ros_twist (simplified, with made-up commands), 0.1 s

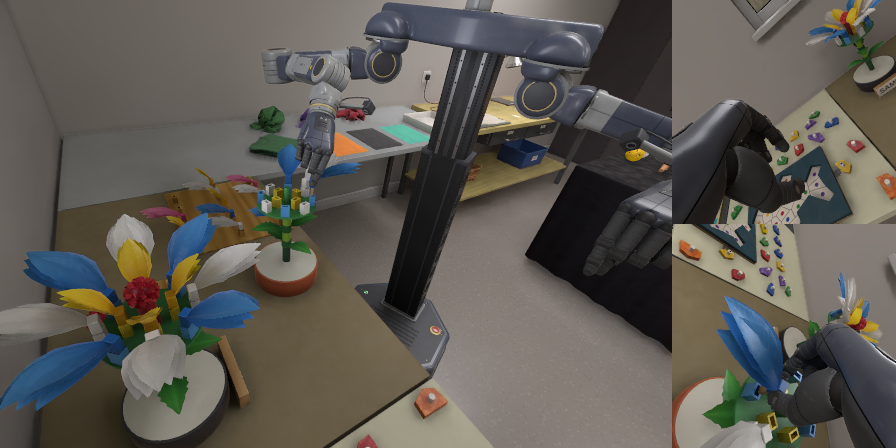R 470 -139 288, 18 -13 -97, 78 62 7, 2, tips 16 36 124, 16 60 125, 7 45 63, -10 43 56, -22 41 51. L 522 379 366, 31 -15 -94, -84 41 -35, 19, tips 15 -23 125, 15 -71 126, 7 -44 75, -10 -40 66, -21 -39 59. Base. Camera 1002 255 625, -70 -43 -57, -57 82 9

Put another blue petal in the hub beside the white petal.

right_twist: {linear: {x: -0.003, y: 0.010, z: -0.029}, angular: {x: -0.12, y: 0.01, z: 0.01}}
right_gripper: {position: 0.000}
right_thumb: {thumb_x: 0.000, thumb_y: 0.000, thumb_z: 0.000}
right_index: {index_x: 0.000, index_y: 0.000, index_z: 0.000}
right_middle: {middle_x: 0.000, middle_y: 0.000, middle_z: 0.000}
right_ring: {ring_x: 0.000, ring_y: 0.000, ring_z: 0.000}
right_little: {little_x: 0.000, little_y: 0.000, little_z: 0.000}
left_twist: {linear: {x: 0.000, y: 0.000, z: 0.000}, angular: {x: 0.00, y: 0.00, z: 0.00}}
left_gripper: {position: 0.019}
left_thumb: {thumb_x: 0.000, thumb_y: 0.000, thumb_z: 0.000}
left_index: {index_x: 0.000, index_y: 0.000, index_z: 0.000}
left_middle: {middle_x: 0.000, middle_y: 0.000, middle_z: 0.000}
left_ring: {ring_x: 0.000, ring_y: 0.000, ring_z: 0.000}
left_little: {little_x: 0.000, little_y: 0.000, little_z: 0.000}
cmd_vel: {linear: {x: 0.000, y: 0.000}, angular: {z: 0.00}}
